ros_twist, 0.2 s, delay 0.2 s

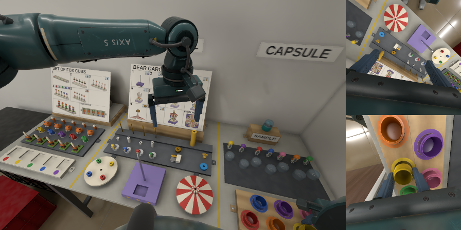R 144 -466 48, 0 -1 -100, 91 -41 0, 43. L 409 -76 361, 0 0 -100, 0 100 0, 110. Base. Head -10 40. Camera 113 -15 631, 75 -13 -64, -17 -98 0

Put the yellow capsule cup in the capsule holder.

right_twist: {linear: {x: 0.000, y: -0.001, z: -0.026}, angular: {x: 0.00, y: 0.00, z: 0.00}}
right_gripper: {position: 0.037}
left_twist: {linear: {x: 0.000, y: 0.000, z: 0.000}, angular: {x: 0.00, y: 0.00, z: 0.00}}
left_gripper: {position: 0.110}
cmd_vel: {linear: {x: 0.000, y: 0.000}, angular: {z: 0.00}}
head: {pan: 0.00, tilt: 0.00}
